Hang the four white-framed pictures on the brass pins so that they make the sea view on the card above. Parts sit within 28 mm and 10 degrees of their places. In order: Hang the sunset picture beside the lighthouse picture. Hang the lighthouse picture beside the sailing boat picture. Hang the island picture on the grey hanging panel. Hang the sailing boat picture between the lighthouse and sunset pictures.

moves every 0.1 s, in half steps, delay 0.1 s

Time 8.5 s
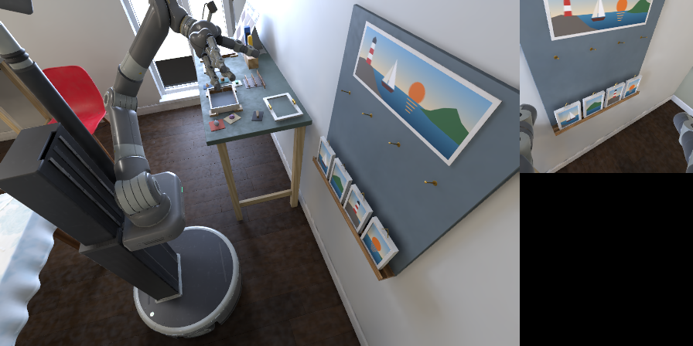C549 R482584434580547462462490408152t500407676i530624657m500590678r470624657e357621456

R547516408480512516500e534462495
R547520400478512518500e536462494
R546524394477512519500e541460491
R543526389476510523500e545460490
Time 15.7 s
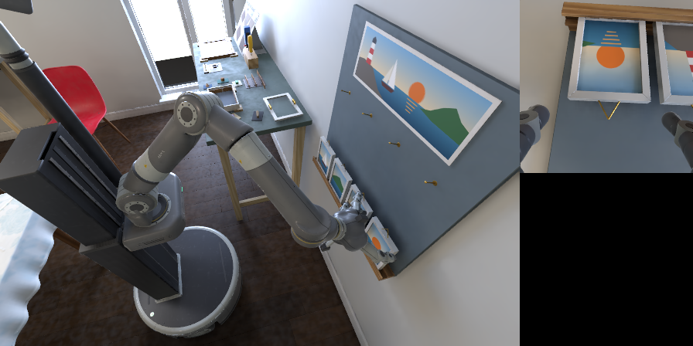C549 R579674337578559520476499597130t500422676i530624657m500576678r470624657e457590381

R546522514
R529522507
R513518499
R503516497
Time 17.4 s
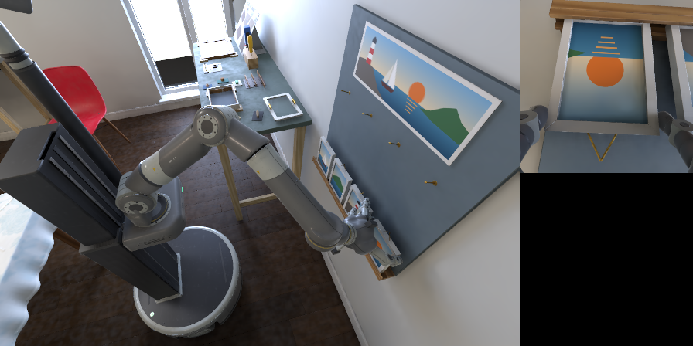C549 R586685338578559520476500597121t500421675i530624657m500565679r470624657e464598380

Rt500509502m500482501
Rt500514502m500482500
Rt500519502m500482500
Rt500523502
Rt500526502
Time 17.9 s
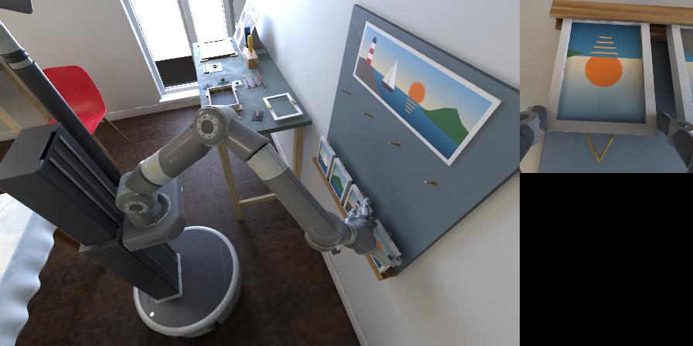C549 R586685338578559520476500597119t500423675i530624657m500566679r470624657e464598380

hold
hold
R500482500
R496462499
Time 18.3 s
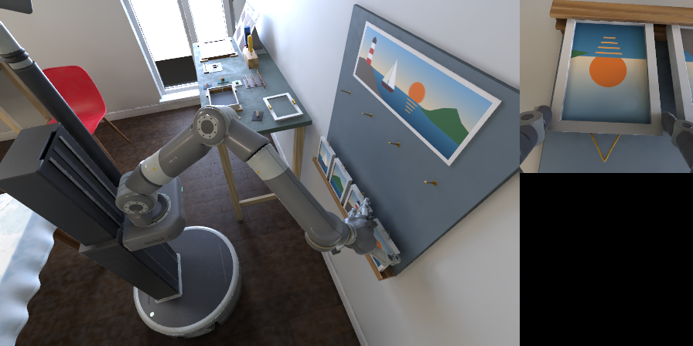C549 R586684338578559520476500597119t500428676i530624657m500570678r470624657e463597381

R477450495
R457448490500500502500
R447444498499500504500
R448436513499500506500e448452521
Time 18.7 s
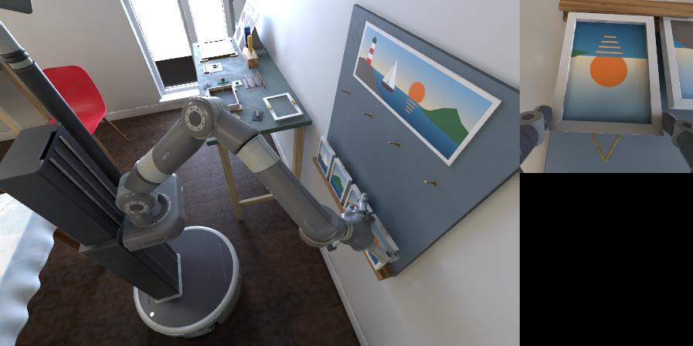C549 R578672337578560519476500597119t500428676i530624657m500570678r470624657e456588381

R463428535499500506500
R484422554499500506500
R494418564
R495416567499500504500
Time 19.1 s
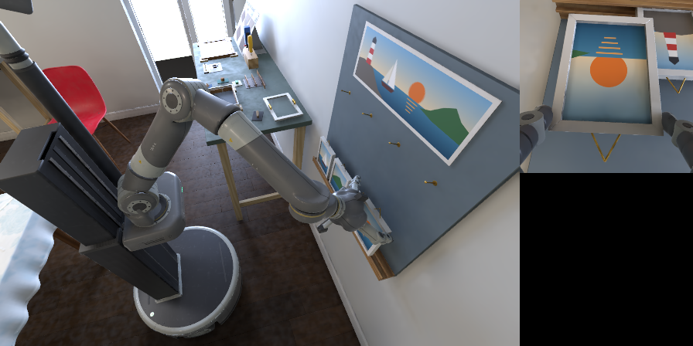C549 R572656347576562519476500597119t500428676i530624657m500570678r470624657e443579388

R494416564499500504500
R496418565499500504500
R496420565499498504500
R496422565499498504500e468490526
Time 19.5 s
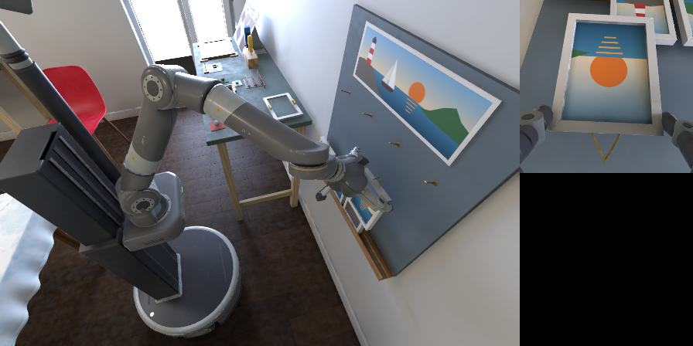C549 R571638362574565518476500597119t500428676i530624657m500570678r470624657e433574393

R496428556499500504500
R497436551
R498452536500500502500
R499468522
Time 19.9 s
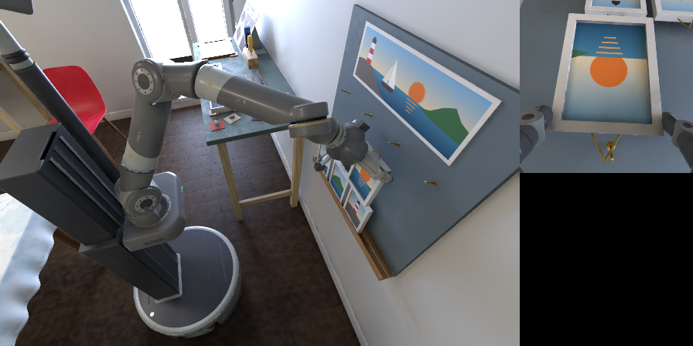C549 R570625372573566518476500597119t500428676i530624657m500570678r470624657e429573396

R499486512
R499496504
hold
hold
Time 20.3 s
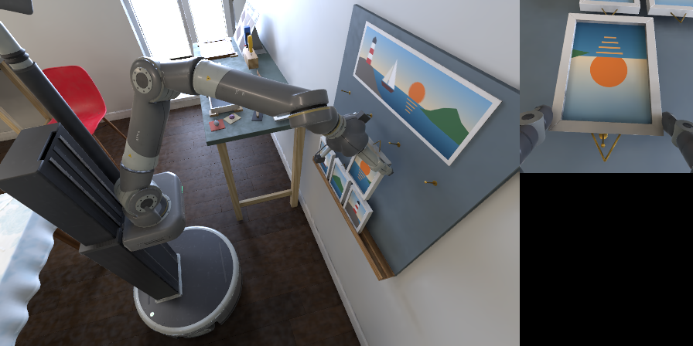C549 R570622374572567518476500597119t500428676i530624657m500570678r470624657e428573397

R514496501
R526494502
R532498503
R527498506
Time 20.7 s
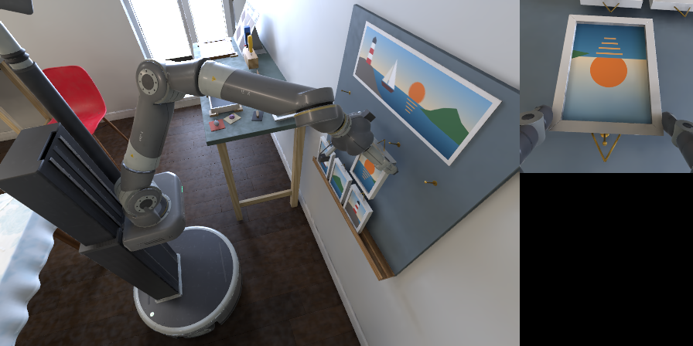C549 R575622375572567518476500597119t500428676i530624657m500570678r470624657e432575398

R525498506
R521502505500500500500
R520506504
R516508504
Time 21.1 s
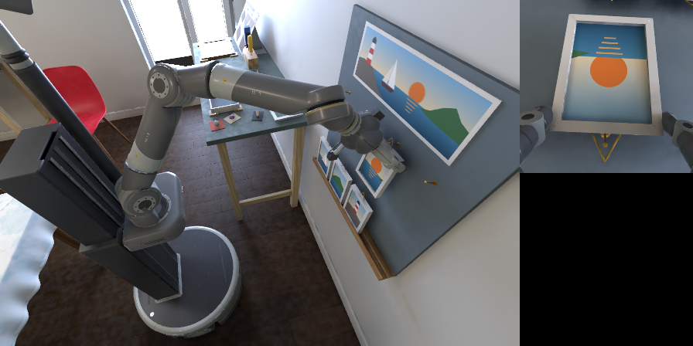C549 R580622376572567518476500597119t500428676i530624657m500570678r470624657e437578398

R514514503
R512516503
R510516502
R508514502
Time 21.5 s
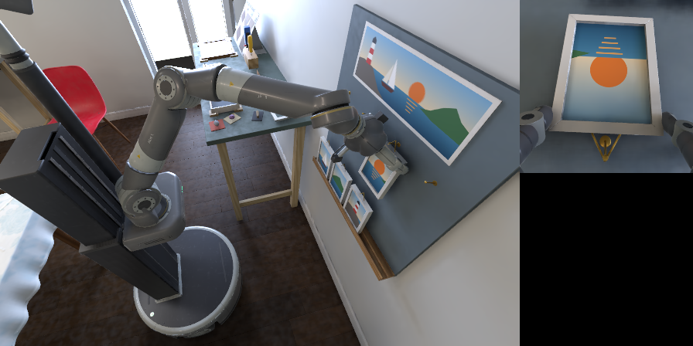C549 R583626376572567518476500597119t500428676i530624657m500570678r470624657e440580398

R506508501
hold
hold
hold
Rt500497500m500481501
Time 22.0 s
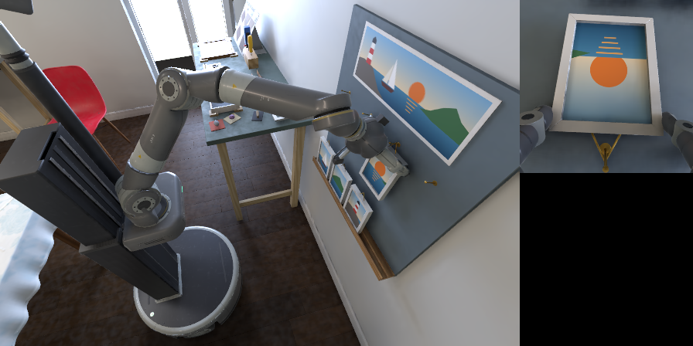C549 R583627377572567518476500597119t500428676i530624657m500570678r470624657e441581398

Rt500499500m500494501
R500500500m500501500
Rt500501500m500504500
Rt500499500m500504500
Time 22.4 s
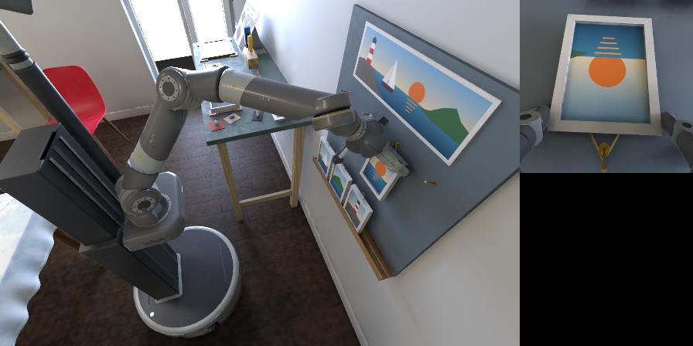C549 R584627377572567518476500597123t500425675i530624657m500572678r470624657e441581398

Rt500497500m500504500
Rt500495500m500505500
Rm500503500
hold
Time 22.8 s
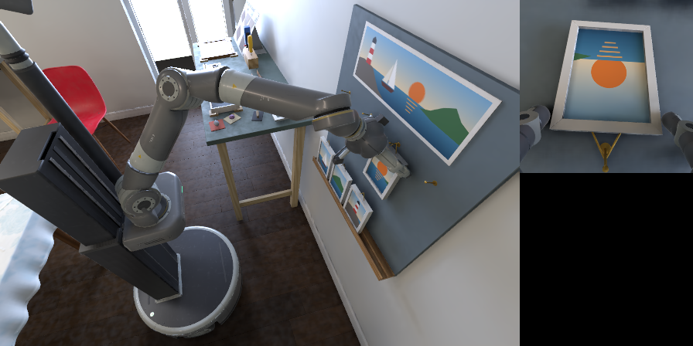C549 R584627377572567518476500597131t500422675i530624657m500577678r470624657e441581398

hold
hold
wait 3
R479500495t500502501m500499500
R458500488
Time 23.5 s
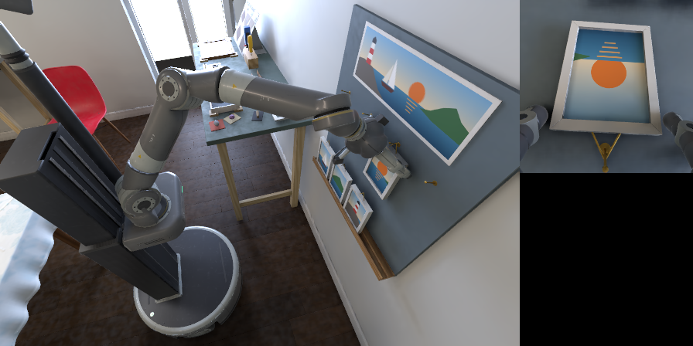C549 R582628376572567518476500597133t500421675i530624657m500577678r470624657e439580398

R436500484500500498500
R426510481500500498500
R432538483500500498500
R450568487501500496500
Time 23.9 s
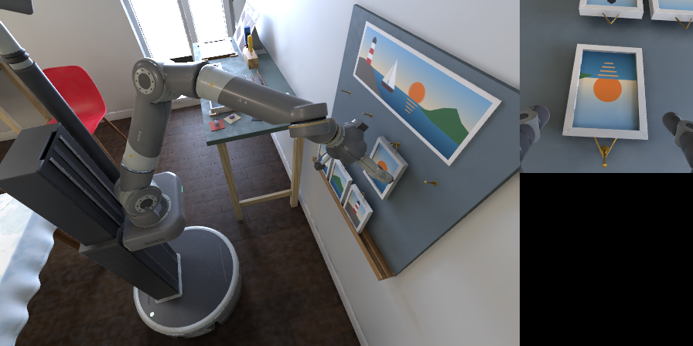C549 R567631373574565518476500597131t500422676i530624657m500576678r470624657e426571397

R473592492501500496500
R487600493501500496500e515506499
R495602495501500496500e530514505
R495602497501500494500e536518506
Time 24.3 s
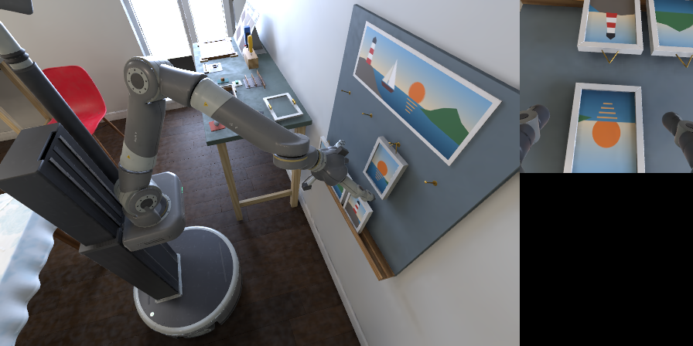C549 R564652371576562519476500597131t500422676i530624657m500576678r470624657e427572396

R495592497501500494500
R495576497501500496500
R497558497
R498540500500500498500
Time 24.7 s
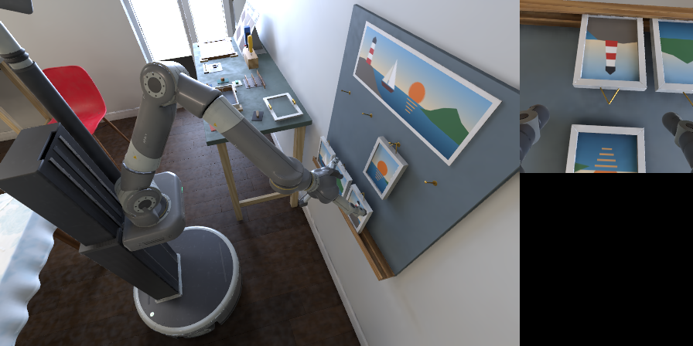C549 R563668370578560519476500597131t500422676i530624657m500576678r470624657e433575397

R498518500
R498506500
R500500500
hold
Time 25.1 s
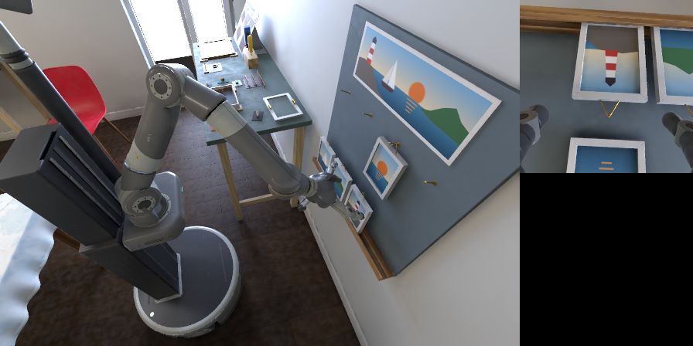C549 R563672370579559519476500597131t500422676i530624657m500576678r470624657e436577398

hold
hold
R520506504
R541514511
R554520514
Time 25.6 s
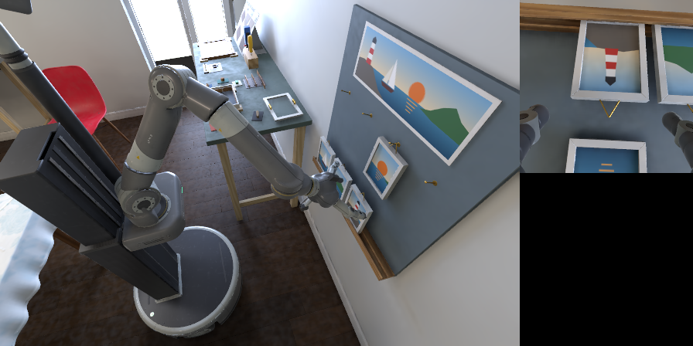C549 R567673372578559519476500597131t500422676i530624657m500576678r470624657e439580399

R557518513
R547520511
R531522507e528528510
R514518501e519520508
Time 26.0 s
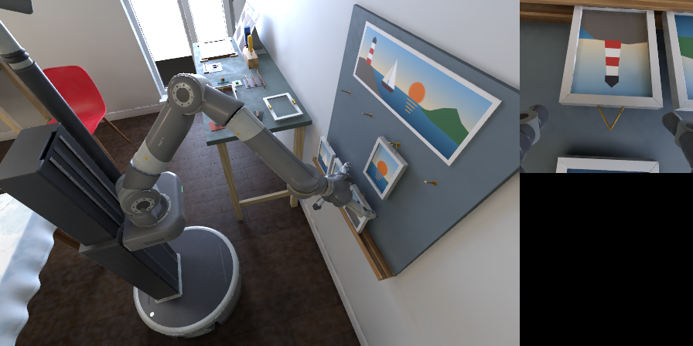C549 R576677374578559519476500597131t500422676i530624657m500576678r470624657e446585400

R503514497
R499516494
R497522495m500499500
R498524498
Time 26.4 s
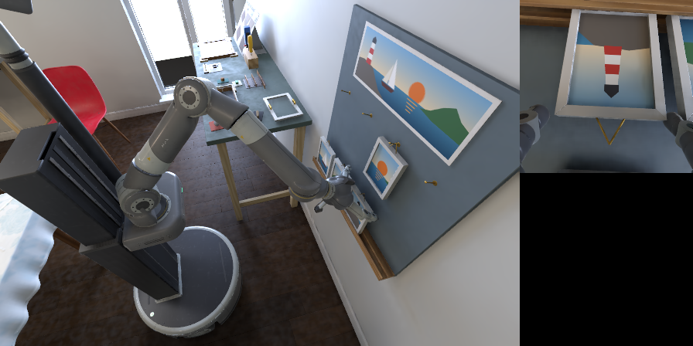C549 R577682373578559519476500597132t500422676i530624657m500577678r470624657e450589401

R498520500
R500512500m500498500
R500504500
hold
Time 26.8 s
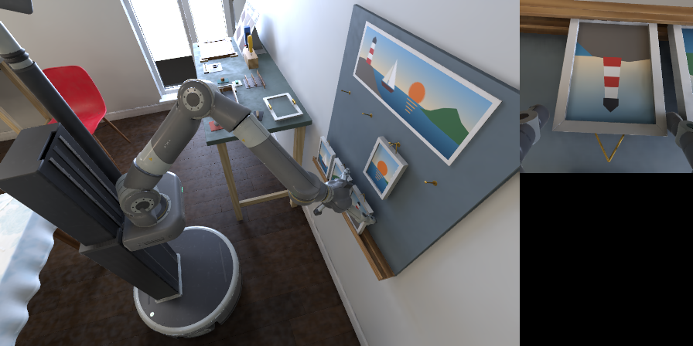C549 R577685373579559519476500597131t500422676i530624657m500576678r470624657e451590401

hold
Rt500503500m500494500
Rm500483503
Rm500483503
hold
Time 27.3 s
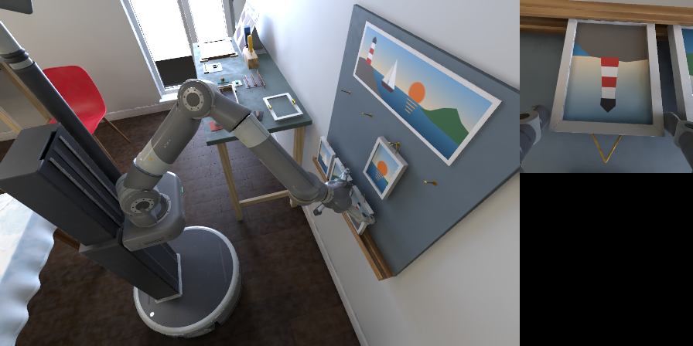C549 R577685373578559519476500597121t500424676i530624657m500568679r470624657e451590401

Rt500504500m500491501
Rt500508500
hold
Rt500512500
Rt500513501
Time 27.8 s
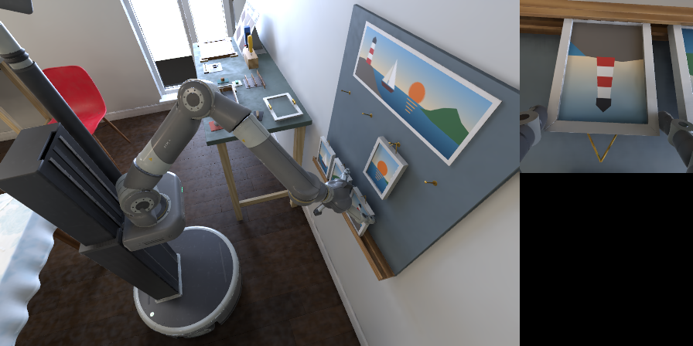C549 R577685373578559519476500597120t500424675i530624657m500567680r470624657e451590401

Rt500514502
hold
hold
R498480500
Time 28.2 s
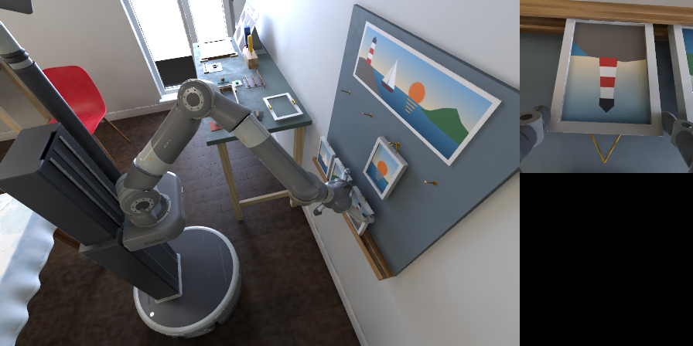C549 R577685373578559519476500597120t500427675i530624657m500571679r470624657e451590401

R494462499
R475450494
R455450492499500504500
R444444504e437450496
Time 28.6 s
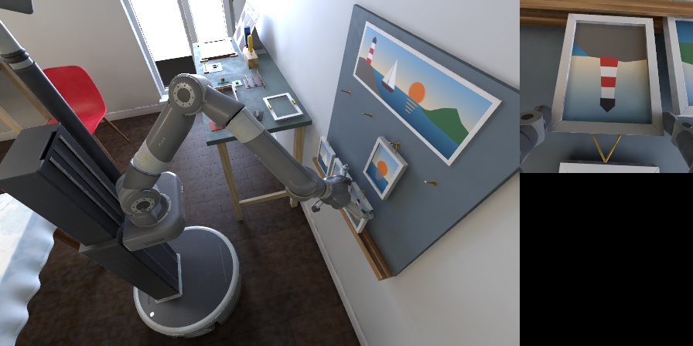C549 R572675372578560519476500597120t500428676i530624657m500571679r470624657e443583399

R445440527499500504500e428452502
R461440557499500506500
R479440577
R487440587
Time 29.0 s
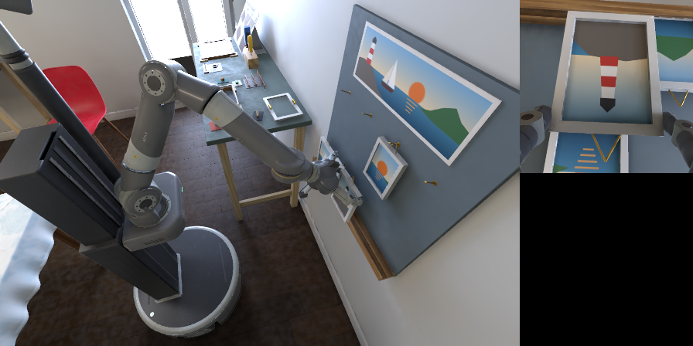C549 R563663383576562519476500597120t500428676i530624657m500571679r470624657e428574400

R488440592499500504500
R486440589e451488526
R488442590
R488442592500500502500
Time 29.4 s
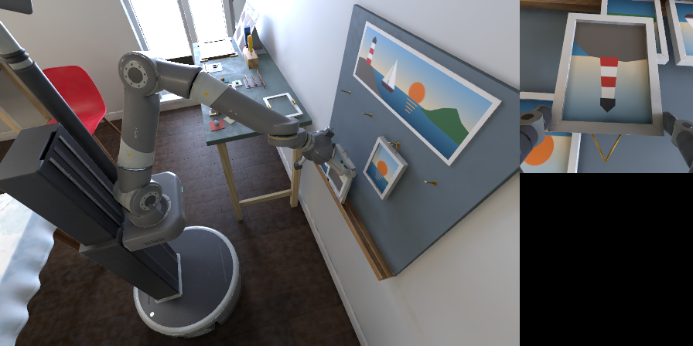C549 R560650403575563519476500597120t500428676i530624657m500571679r470624657e417570405

R487440587499500504500
R486440589
R486442589500500502500
R488442590499500504500
